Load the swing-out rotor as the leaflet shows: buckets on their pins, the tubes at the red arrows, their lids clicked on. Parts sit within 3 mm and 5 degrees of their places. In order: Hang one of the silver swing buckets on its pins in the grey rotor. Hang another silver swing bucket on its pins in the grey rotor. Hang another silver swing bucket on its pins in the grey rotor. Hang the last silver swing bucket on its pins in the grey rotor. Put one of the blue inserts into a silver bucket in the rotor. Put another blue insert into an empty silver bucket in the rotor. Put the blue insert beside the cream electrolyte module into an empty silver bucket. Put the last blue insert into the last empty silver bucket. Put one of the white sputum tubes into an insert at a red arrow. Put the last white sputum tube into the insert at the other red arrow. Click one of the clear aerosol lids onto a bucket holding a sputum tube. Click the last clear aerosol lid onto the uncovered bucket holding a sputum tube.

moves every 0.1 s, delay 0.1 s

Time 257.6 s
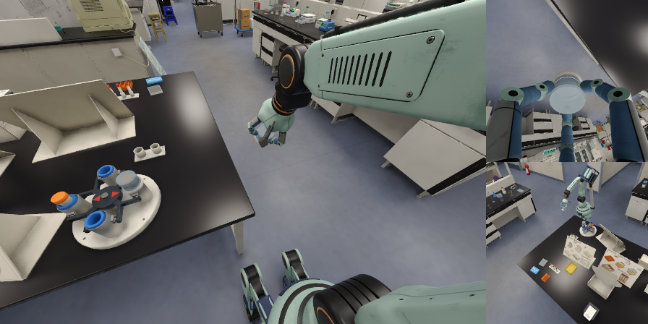C550 R520583350487589543446457573046t500469646i527516646m473516646e553506242 E483550

B500538506
B500537505
B500536505
B500536505
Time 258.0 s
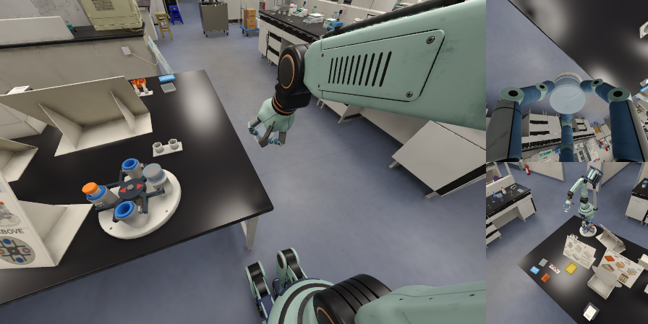C550 R520583350487589543446457573046t500469646i527516646m473516646e553506242 E483550

B500534505
B500533504
B500530504
Rt501530486m534480479 B500527504
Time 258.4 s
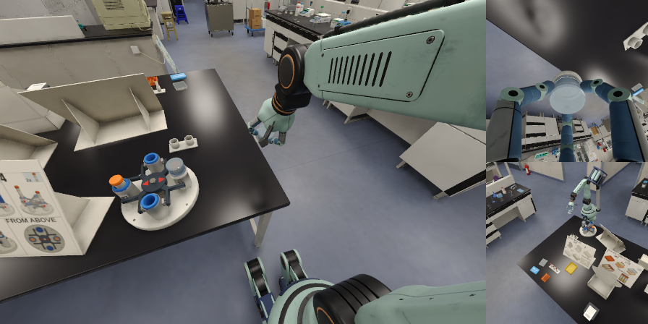C550 R520583350487589543446457573046t500469646i527516646m473516646e553506242 E483550

B500524504
B500521503
B500518502
B500515502
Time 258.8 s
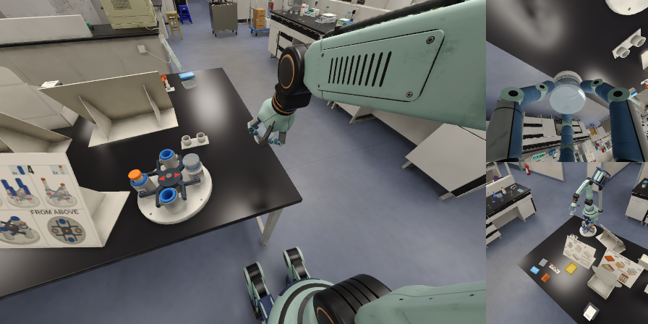C550 R520583350487589543446457573046t500469646i527516646m473516646e553506243 E483550

B500511502
B500507501
hold
hold
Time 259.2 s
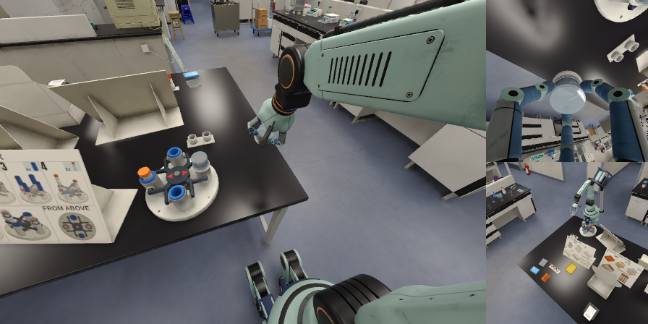C550 R520583350487589543446457573046t500469646i527516646m473516646e553506243 E483550

hold
hold
hold
R493491498500499499500
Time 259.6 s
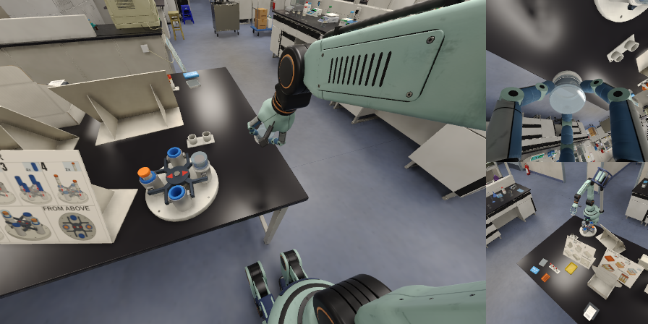C550 R520583350487589543446457573046t500469646i527516646m473516646e553506242 E483550

R483484495499497498500
R466485491498494498500
R451490488498491498500
R442495485499488499500
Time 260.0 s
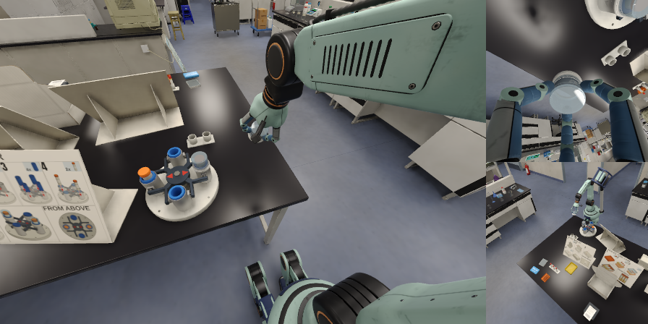C550 R512578348487590541442459571046t500469646i527516646m473516646e554506244 E483550

R439500483500486502500
R438502483502485504500
R440503483503484505500
R439503483502483503500
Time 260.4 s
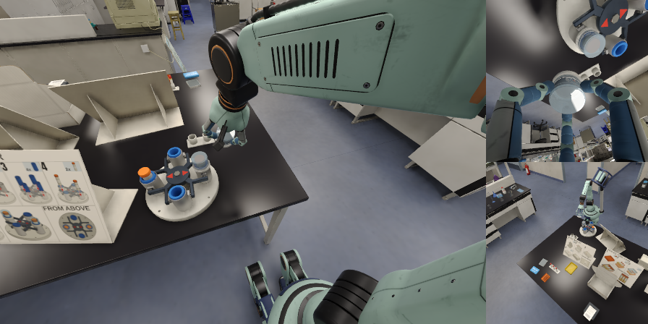C550 R486577341479590539430458558046t500469646i527516646m473516646e554506251 E483550

R438504484501483500500
R438504484498484494500
R438503484494486488500
R438505485491487485500
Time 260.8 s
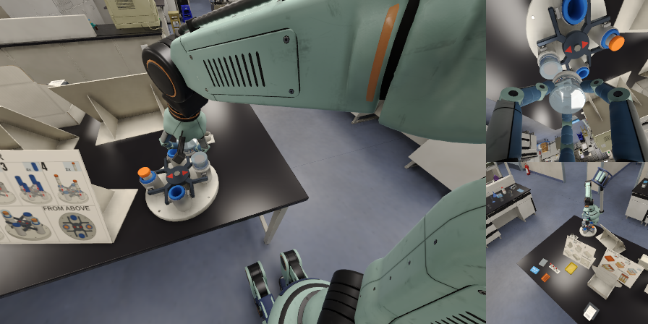C550 R459578333472590533417460539046t500469646i527516646m473516646e545508261 E483550

R442507487490488484500
R446510487491490486500
R452514488492492489500
R468517492495494493500
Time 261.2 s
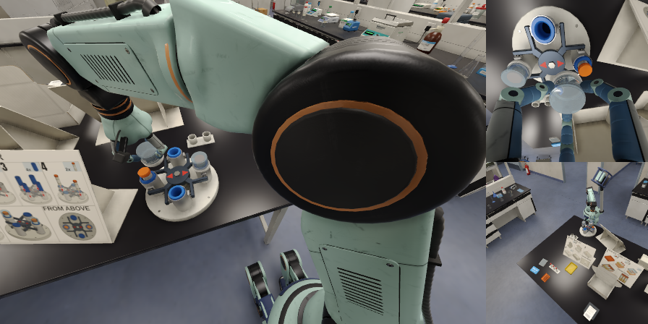C550 R434581326491598517405486527046t500469646i527516646m473516646e516520274 E483550

R483517496497496497500
R493511499
R498504500
hold
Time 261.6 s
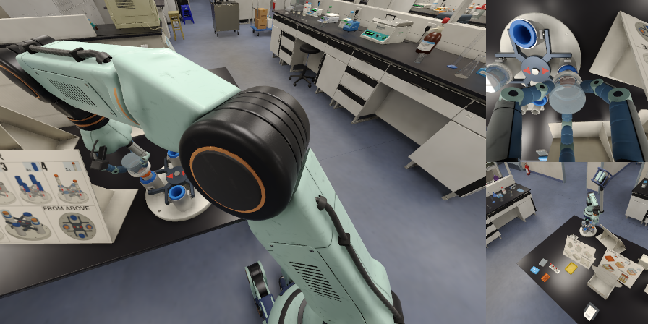C550 R424588324497599511402494521046t500469646i527516646m473516646e503529278 E483550

hold
R500511502
R500521503
R501524502
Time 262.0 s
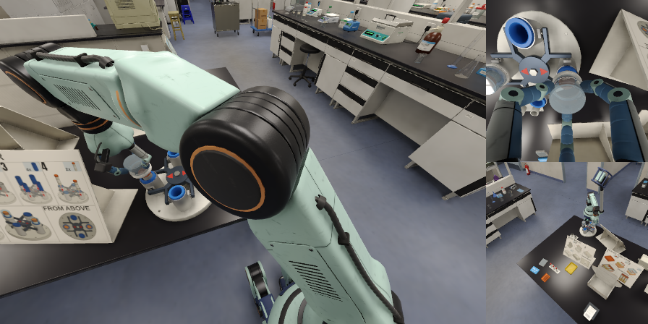C550 R424591324496599511402494521046t500469646i527516646m473516646e503529278 E483550

R501522500
R501517499502500501500
R501510498504500501500
R500505498
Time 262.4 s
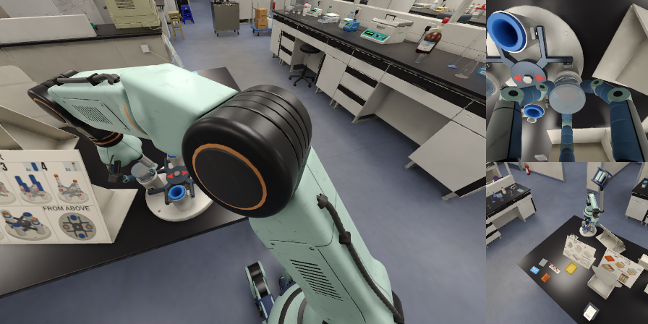C550 R424599325496599513403493521046t500469646i527516646m473516646e504529278 E483550

R499504500
R499503502
R500501502
R500500502
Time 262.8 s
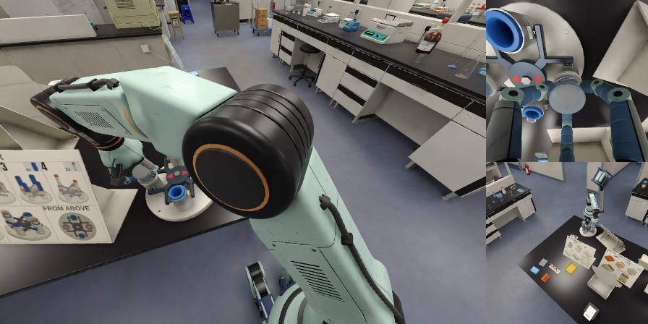C550 R424601325495599514403493521046t500469646i527516646m473516646e504529278 E483550

R499501503499500500500
R499501503497500499500
R499501503495500499500t501530486i464475475
R499501503494500498500
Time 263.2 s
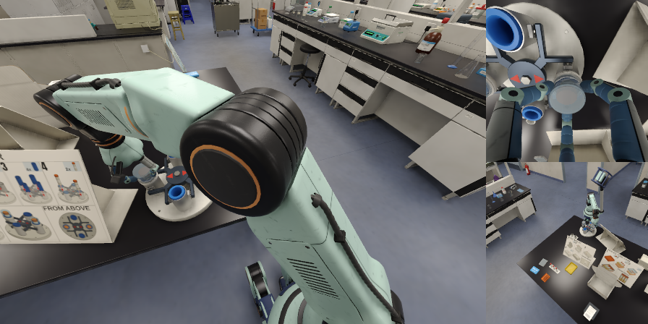C550 R424601325496599511402494521046t500469646i527516646m473516646e503530279 E483550

R499501503494500498500
R499501502495500498500
R500502501496500499500
Rt501530486i462476474
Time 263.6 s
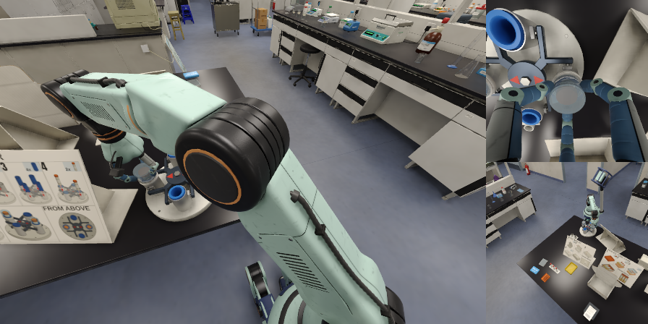C550 R423602326499600502402499521046t500469646i528515646m473516646e500534282 E483550

hold
hold
R500503500
R500507500
R500508500
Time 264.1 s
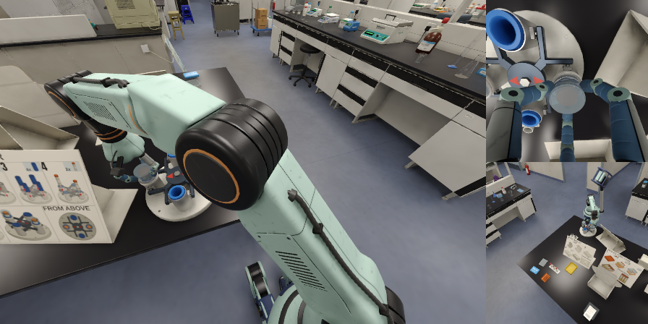C550 R424602326499600501402499521046t500469646i527515646m473517646e499535283 E483550

R500511500t501530486i463477475m533479479
R500513500499500499500
R500514500t500531485i463480477m536478478
R499514500
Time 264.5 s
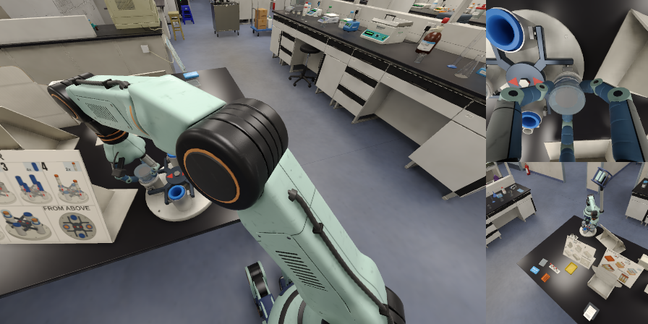C550 R423603326498600501402498522046t500469646i527515645m473517645e499535283 E483550

R499513500500500499500
hold
hold
R499507500
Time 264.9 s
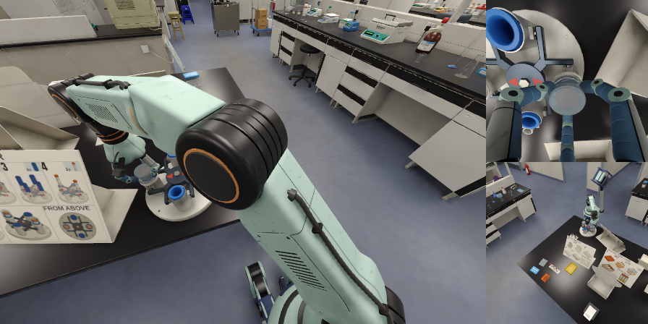C550 R423603326498600501402498521046t500470646i527515645m473517645e499535283 E483550

R499501500
R499498500
R499496499
R500495499
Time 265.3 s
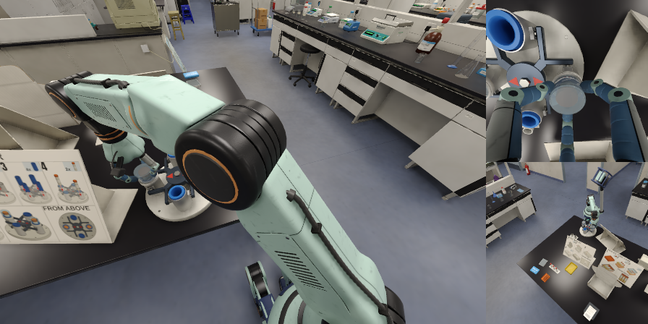C550 R424603326499600501402499521046t500470646i527516646m472517646e499535283 E483550

hold
R500498500
hold
Rt500523490i471482484m529483485
R500501500t500508498i489493497m511494497
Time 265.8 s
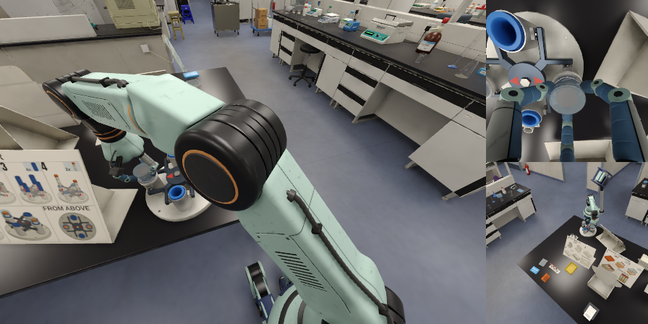C550 R423602326499600501402499521046t500470646i527516646m472517646e499535282 E483550

R500502500t500499500i501500500m499500500
R500502500t500497500i502502500m497501500
Rt500496500i503502500m496502500
Rt500483500i515509500m485508500
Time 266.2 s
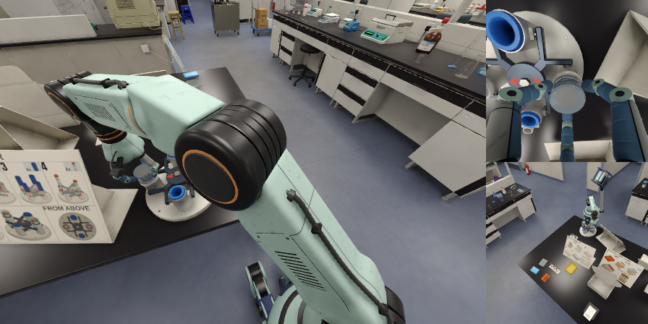C550 R423603326499600501402499522053t500466646i530518646m469518646e499535283 E483550

R500498500t500475500i522512500m479512500
R500486500t500480500i518510500m483509500
R501473499501500501500
R507462495505500508500
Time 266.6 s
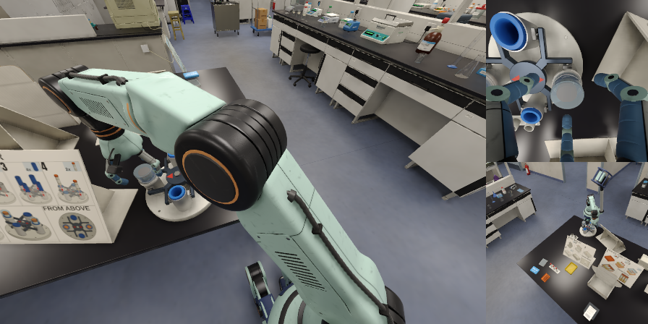C550 R423598326499600501402499522096t500443646i548528647m451528647e499535282 E483550

R514456491510500515500i501500500
R519450488513500519500
R517453488513500519500
R513464491510500515500
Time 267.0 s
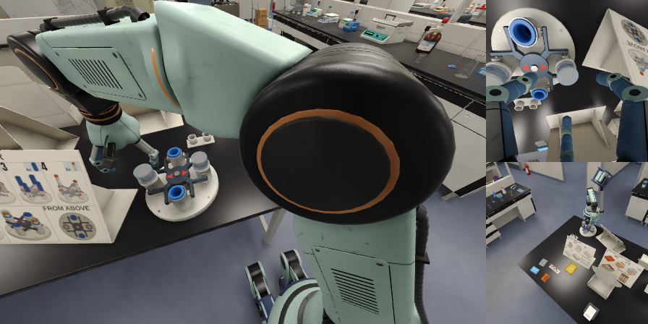C550 R429578322476596517406473519099t500442646i550529647m450529646e517519273 E483550

R508476494506500509500
R503488497
hold
hold
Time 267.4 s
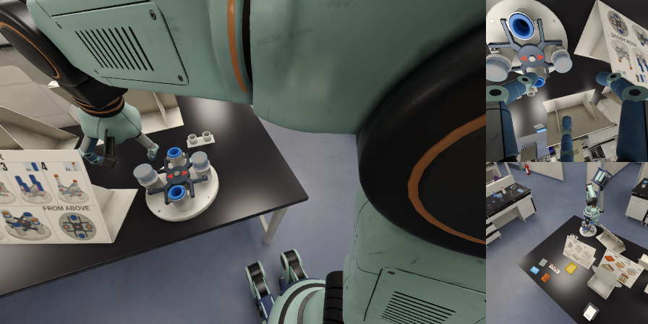C550 R432569320465591524410461517099t500442646i550529647m450529646e531512267 E483550

hold
hold
hold
R500500500
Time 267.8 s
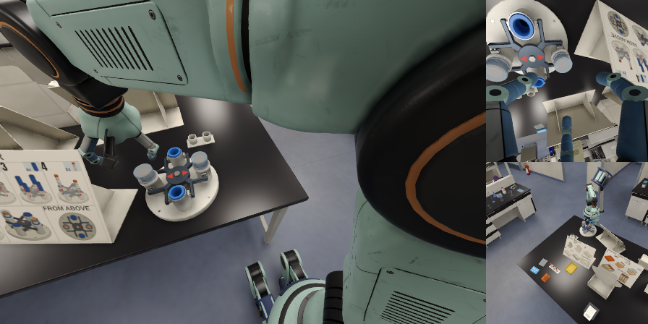C550 R432569320465591524409461517099t500442646i550529647m450529646e531512267 E483550

hold
hold
hold
hold
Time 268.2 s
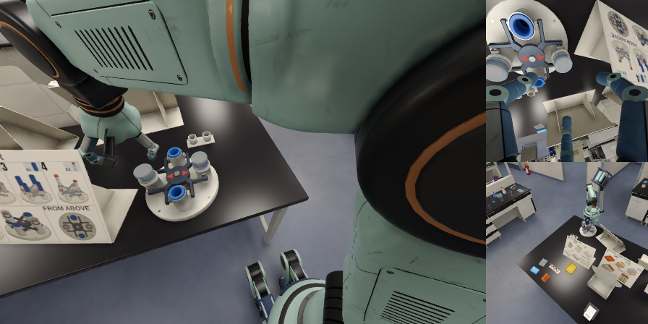C550 R432569320466591524409461517099t500442646i550529647m450529646e531512267 E483550

done
